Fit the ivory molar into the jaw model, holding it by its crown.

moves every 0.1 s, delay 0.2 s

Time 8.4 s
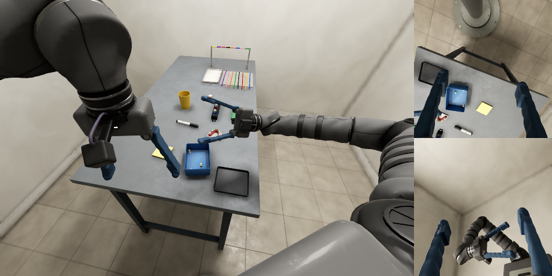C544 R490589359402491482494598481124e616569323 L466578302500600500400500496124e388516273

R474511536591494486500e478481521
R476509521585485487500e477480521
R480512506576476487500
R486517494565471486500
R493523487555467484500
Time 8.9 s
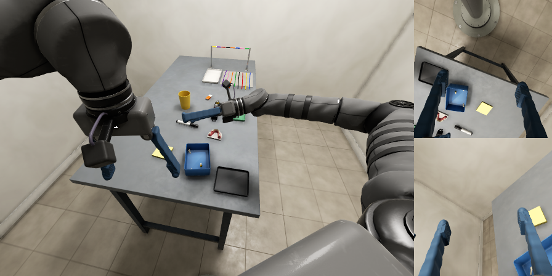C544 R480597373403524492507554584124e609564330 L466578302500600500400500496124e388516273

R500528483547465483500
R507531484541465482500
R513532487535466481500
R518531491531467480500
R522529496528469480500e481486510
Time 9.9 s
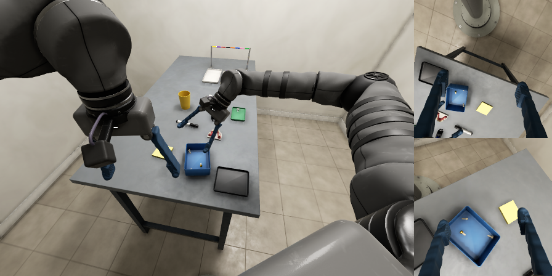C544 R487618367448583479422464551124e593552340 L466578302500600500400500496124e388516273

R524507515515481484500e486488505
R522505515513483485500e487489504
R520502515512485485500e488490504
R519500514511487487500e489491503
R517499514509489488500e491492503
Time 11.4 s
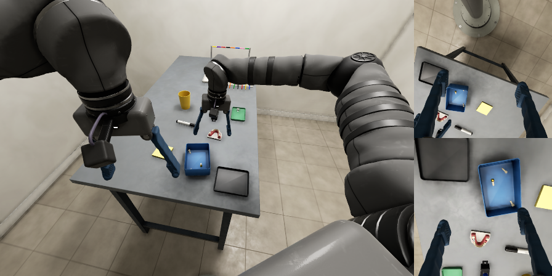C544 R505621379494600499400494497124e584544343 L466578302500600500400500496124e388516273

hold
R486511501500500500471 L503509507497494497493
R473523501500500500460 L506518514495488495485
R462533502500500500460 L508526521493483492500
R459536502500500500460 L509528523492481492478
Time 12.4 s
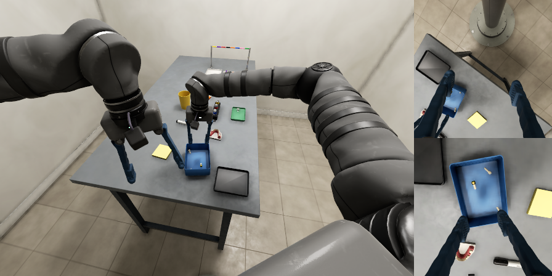C544 R489636381495600499400495497042e567552348 L470590311513599490406510468094e387529279

L510528523493480492493
L510528523493480492500
L510528524493480491492
L510528524493481491500
L510528524493481491493
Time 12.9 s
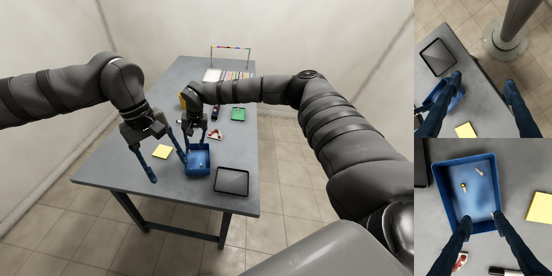C544 R485642381494600499400494497040e563556348 L475603321530594485421515440075e387546283

L510528524492480491500
L509528524492480491492
L509528524492480491500
L509528524493480492493
L510528524493480492500
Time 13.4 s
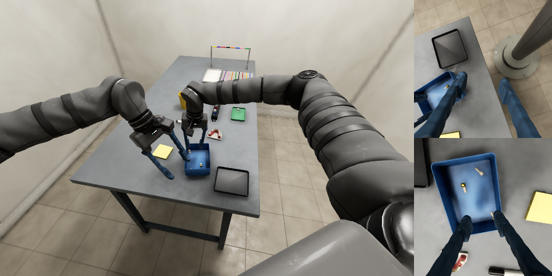C544 R485642381494600500400494497040e563556348 L479614331546588484443515419057e388560284

L510528524493480491493
L510528524493480491500
L510528524493480491492
L510527525493481491500
L509527525493481491493
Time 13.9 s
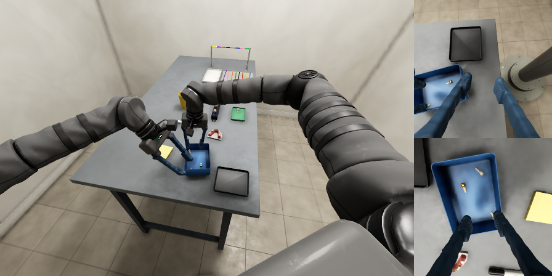C544 R485642381494600500400494497040e563556348 L482624340558581489466512406043e390571284

L509528525493480492500
L509528523493481492500
L507527518494485494500
L504524512496490496500
L502516507
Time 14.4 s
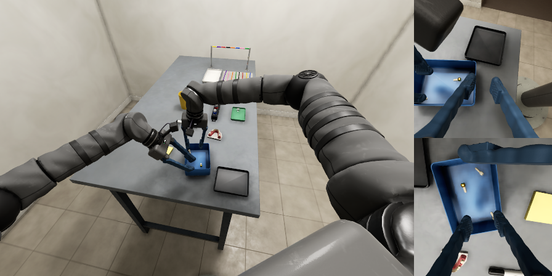C544 R485642381494600500400494497040e563556348 L486636350569572498494503400028e394584283

L501509503500497499500
hold
hold
hold
R500508500 L500505500500500500494
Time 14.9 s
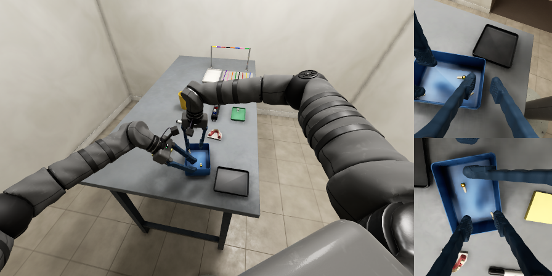C544 R485642381494600500400494497040e563556348 L487642353572570502503500400028e396589282

R500516500 L500511499500500500489
R499523499 L501515499
R499525499 L501516499500500500487
R499525499 L501516500
R499523500 L500516500
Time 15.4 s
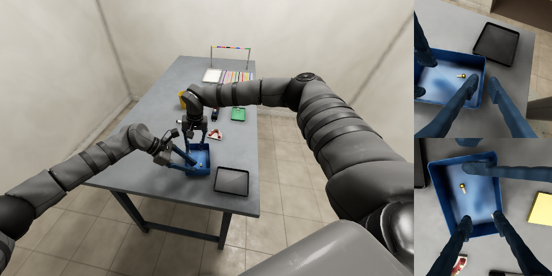C544 R485647380494600499400494497040e562559348 L487645353572569502503500400013e396591281

R499517499 L500512499
hold
hold
L499500500500500500487
L500500500
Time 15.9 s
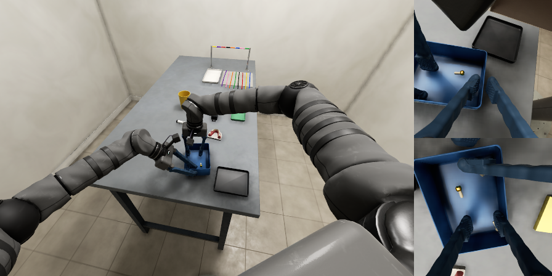C544 R485655380494600499400494497040e561562348 L488650353572569502503500400012e397593281

hold
hold
hold
hold
hold
hold
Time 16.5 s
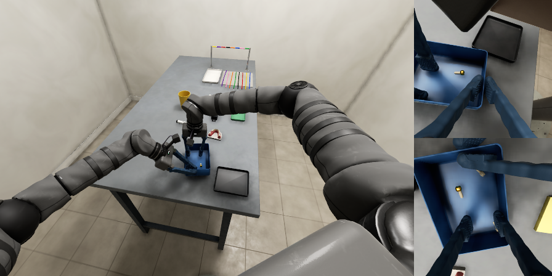C544 R485655380494600500400494497040e561563348 L488650353572569502503500400001e397593281

R499504501500499500500
R498507501
R499507503500499498500
R501503505501500496500
R504501505501500496500
R507500503
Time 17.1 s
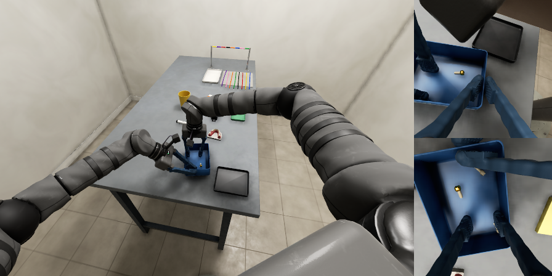C544 R485657381496600500400495496040e559563348 L487650353572569502503500400001e397593281

R509500501500500498500
R511500500500500498500
R511500499
R510500500500500498500
R502499501500500499500
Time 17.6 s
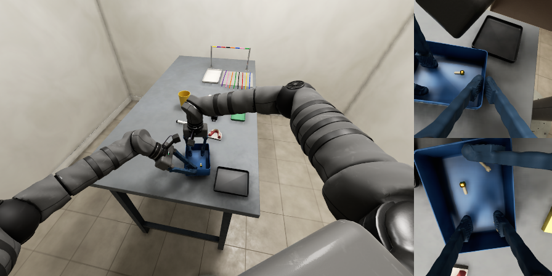C544 R488656382499600500400499496040e560562348 L488650353572569502503500400001e397593281

R494498502500500501500
R488497505500500503500
R488496507500500505500
R491497506
hold
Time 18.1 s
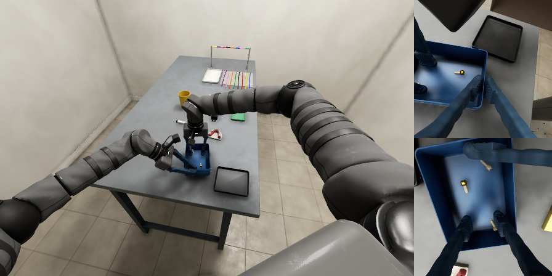C544 R486655383497600500400497496040e559562348 L488650353572569502503500400001e397593281

hold
hold
hold
R501501502
R501503504
R501505504
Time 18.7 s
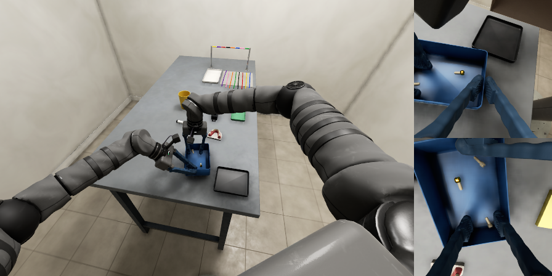C544 R485655384495600500400495496040e559563348 L488650353572569502503500400001e397593281

R501506502
R502504501500500499500
R504502500500500497500
R505501500500500496500
R506500501500500496495
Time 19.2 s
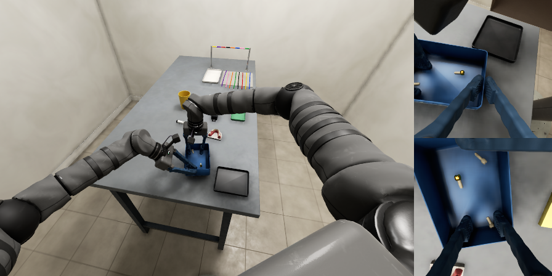C544 R486657385496600500400496496040e559563348 L488650353572569502503500400001e397593281

R504500501500500497500
R502500501500500498490
R500501501
R499501500500500500487
R499502500500500500500 L500500500
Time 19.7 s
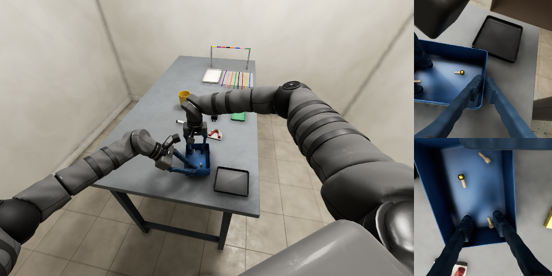C544 R487657385500600500400500496030e557563349 L488650353572569502503500400001e397593281

R499502500500500500494
R499502500500500500495
R499502500500500500496
R498502500
hold
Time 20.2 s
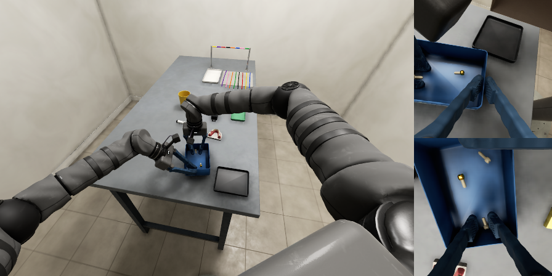C544 R487657385500600500400500496018e557563349 L488650353572569502503500400001e398593281

hold
hold
R500500500500500500494
hold
hold
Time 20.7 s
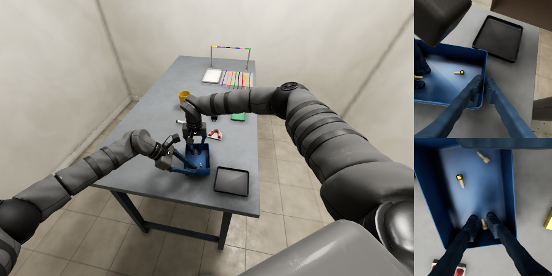C544 R487658385500600500400500496009e556563349 L488650353572569502503500400001e398593281

R500500497500499500500
R501500493500498500500
R501500489
R501500488500497500500
R501499487500497500500
R501499488500497500500
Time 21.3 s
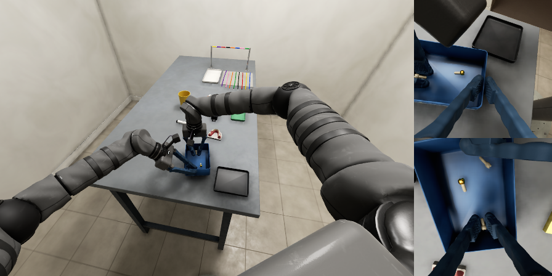C544 R487658382500600500400500494009e558563348 L488650353572569502503500400001e398593281

R501500490
R501501494500499500509
hold
hold
R500500499
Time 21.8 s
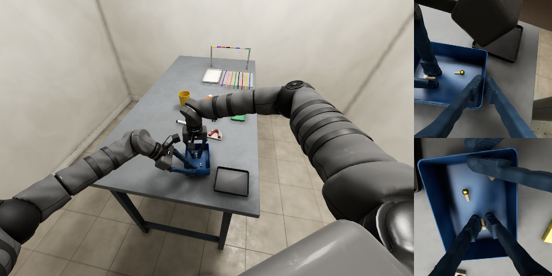C544 R487658379500600500400500491009e559562348 L488650353572569502503500400001e398593281

hold
hold
R500500500
R500500504
R499499508
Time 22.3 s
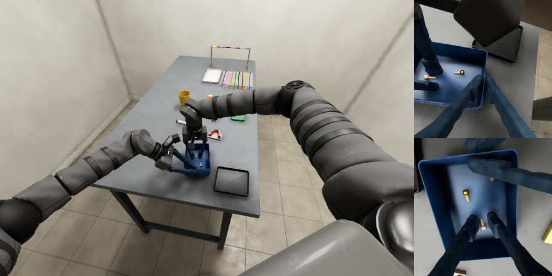C544 R487658378500600500400500491018e559562348 L488650353572569502503500400001e398593281

R499499511
R499498511
hold
hold
hold
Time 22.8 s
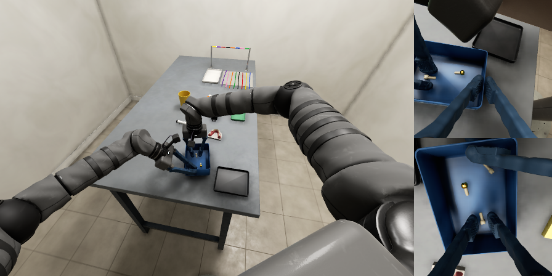C544 R487657382500600500400500491018e558562348 L488650353572569502503500400001e398593281

R500500501
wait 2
R500501501500497500500
R500502501500495500500
R500503502500494500500
R500503502500494500500
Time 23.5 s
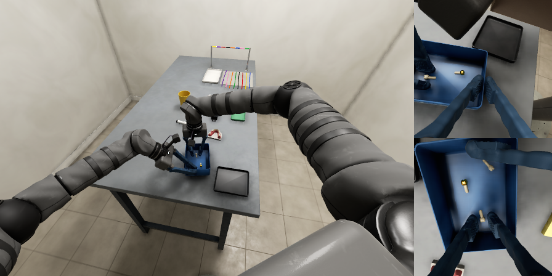C544 R487657382500600500401500490018e558562349 L488650353572569502503500400001e398593281

hold
R500502501500497500500
hold
R501502501500499500491
hold
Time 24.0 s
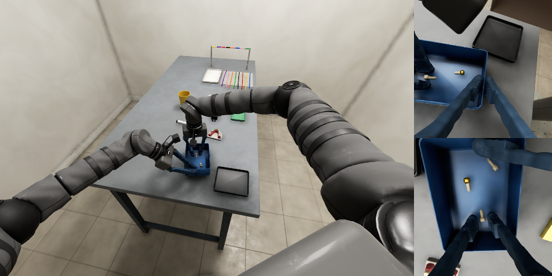C544 R487658383500600500401500483018e557562349 L488650353572569502503500400001e398593281

hold
hold
R500501500
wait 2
R500489500500508500500
R500477500500515500500
R499469500501521500500
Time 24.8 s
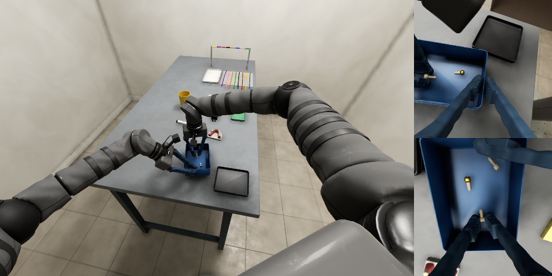C544 R487658383500600500401500483009e557562349 L488650353572569502503500400001e398593281

R499469500501523499500
R499476499502523498500
R498483499503523496500
R498490499504523495500
R497496498505523494500
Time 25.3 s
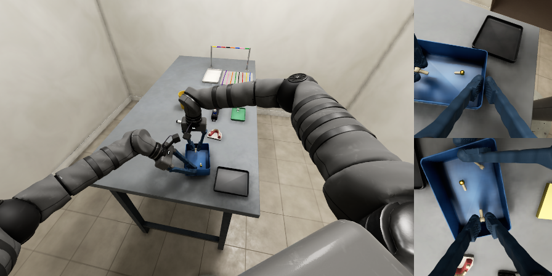C544 R487648383501600501400501509009e559557349 L488650353572569502503500400001e398593281

R496498498506524493500
R495499498506524492500
R495500498505525490500
R495501498505527488500
R494502498505528486500
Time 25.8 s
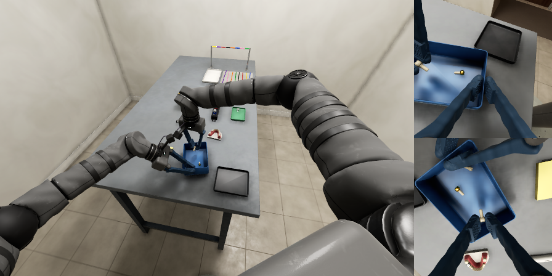C544 R486645383505600508408501540009e558555349 L485649354578562504505499400001e396597278

R493502497504529484500
R493503498504530483500
R493504496504531481500e438501497
R493505495504531479500
R496505496505529479500
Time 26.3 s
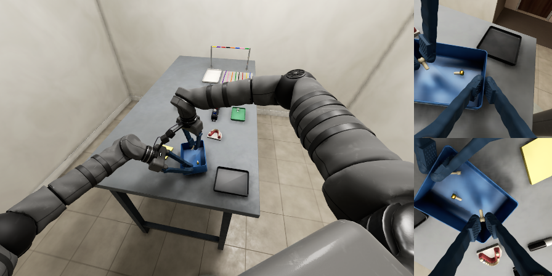C544 R485644383508599511424499565009e553556349 L484649354581558506508499400001e395598277

R498501497506527485500 L499502500
R498500497506524489500
R498500498506524491500
R497500498506523492500
R497500497507523492500
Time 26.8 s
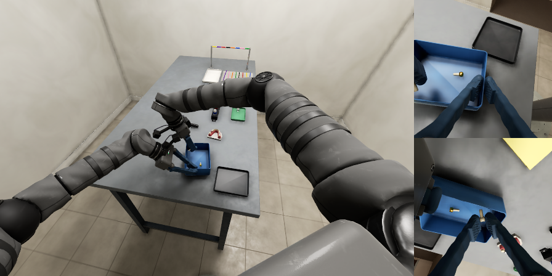C544 R484646381533594508456508589009e534556347 L488650353573569502503500400001e398593281

R497500497507522493500
R497501497506521494500
R497501498505519495500
R497502498504514496500
R497501499
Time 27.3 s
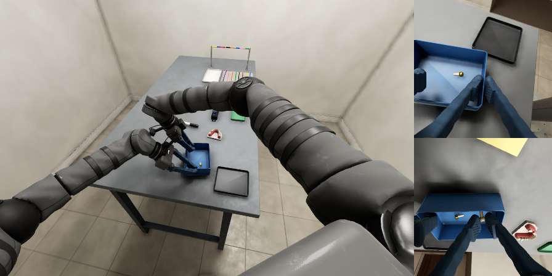C544 R482645380544590505484503599009e525558344 L488650353573569502503500400001e398593281

R495500499501503499500
R494498500
R493498500
R493497500
R494497500
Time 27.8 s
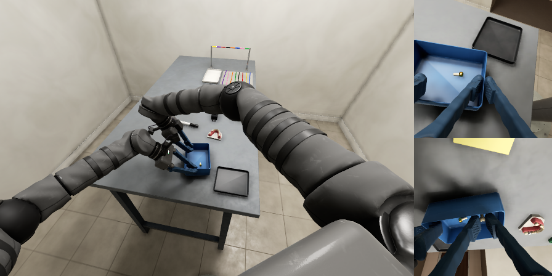C544 R481646380547588502496500600009e520560342 L488650353573569502503500400001e397593281

R494497501
R494497501
R493498501
hold
R497499500 L501502499500501501520
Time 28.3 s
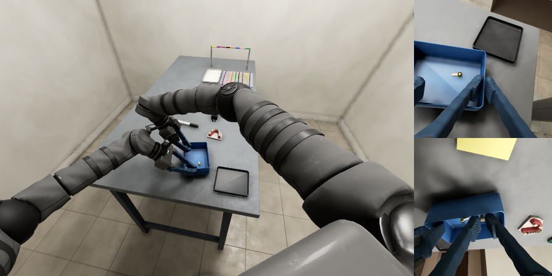C544 R478645379547588502496500600009e517559341 L487650353572569502504500400001e397593281

R503499500
R508499500
R512500501
R514500501
R511500501
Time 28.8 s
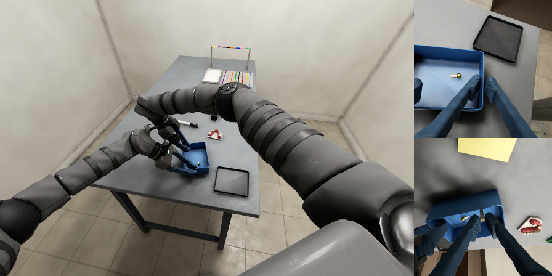C544 R478644379547588502496500600009e518559341 L488650353572569502503499400021e398593281

R506500500 L500500500
hold
hold
hold
R500501500500508501500 L499500500500498500495
R500501501501515502500 L499500500500496500491
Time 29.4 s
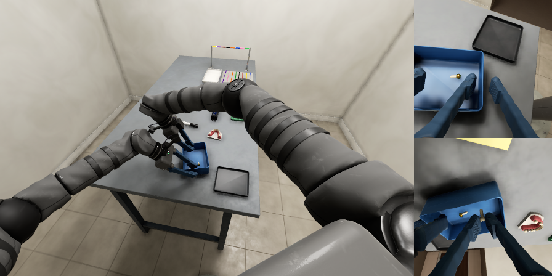C544 R482644380547588502496500600009e522558343 L488650353572570502503500400026e398593281

R500501502502521503500 L498500501500494500500
R500500502503523503500 L498500501501494499486
R501500502503523503500 L498499501501494499500
R501501502503523503500 L498500500500495500487
R500501502502523503500 L499500500500496500500
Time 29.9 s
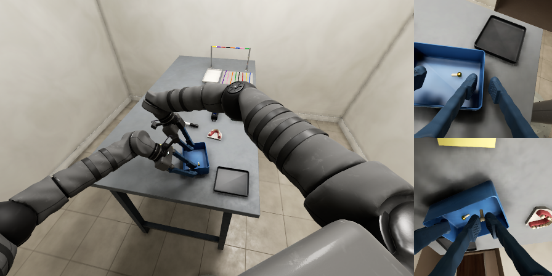C544 R482645380544590494519498598009e522560343 L487650353572569507509500400012e395594279

R500501501502523503500 L500500500
R500501501502523503500 L500500500
R500500501503523503500
R500501502503523503500
R500500502503524503500
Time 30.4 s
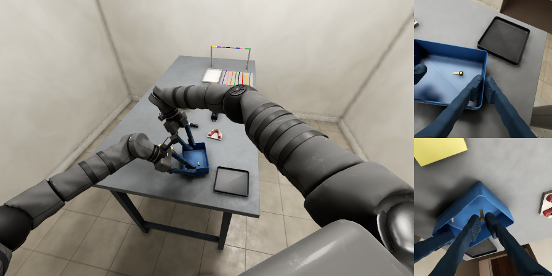C544 R482645381536592483550496587009e524562344 L487650353571569510513500401001e394594278

R500501502503524503500
R499501502502523503500e515508504
R499501503502523504500
R499500503502523504500
R500500503503523503500
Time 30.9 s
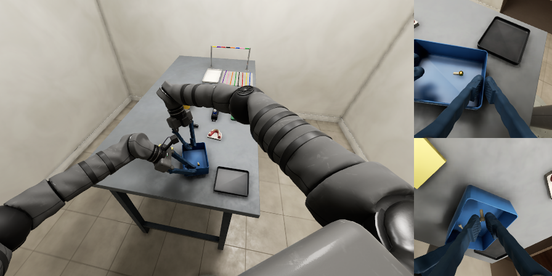C544 R482645381526594477576496565009e529565345 L487650353571569510513500401001e394594278

R500501502503523503500
R500501502503523503500
R500501503502524503500
R500500503502524503500
R499500503502522503500
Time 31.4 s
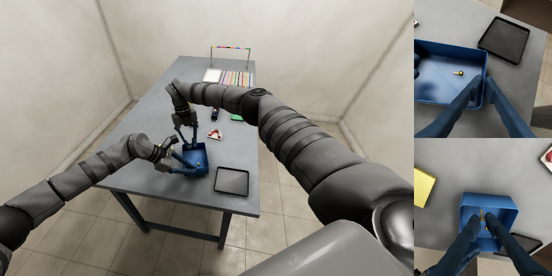C544 R482645382513596474593497537009e537567347 L487650353571569510513500401001e394594278

R499500502502516503500
R500500501
hold
hold
R500500500
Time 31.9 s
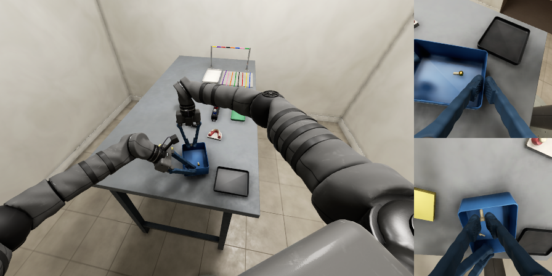C544 R482645383503597474599500514009e543569347 L487650353571569510513500401001e394594278

hold
R499501500
R498502500
R497502501
R498500503
R498498505
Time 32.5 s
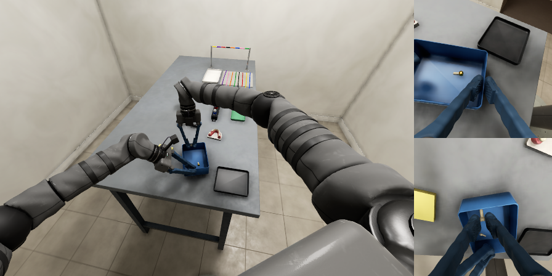C544 R481646383503597474599500513009e542569347 L487650353571569510513500401001e394594278

R499497506
R499497506
R499497505
R499498505
hold
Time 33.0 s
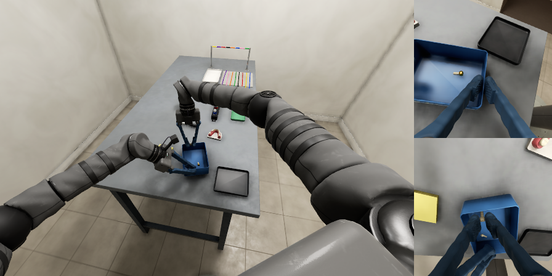C544 R481645385503597474599500513009e540569347 L487650353571569510513500401001e394594278

hold
hold
R500500500
hold
R500500499 L500500500500500500520
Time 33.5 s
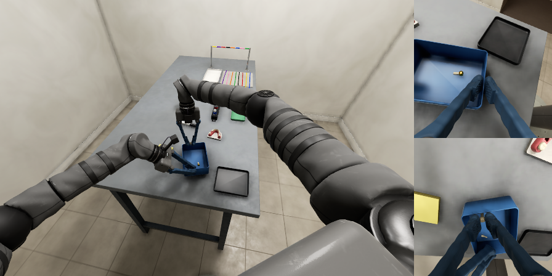C544 R481645386503597474599500513009e539568347 L487650353571569510513500401001e394594278

R501500494
R502500489499501500500
R504501486497505500500
R505501486494509500500
R506502487491514500500
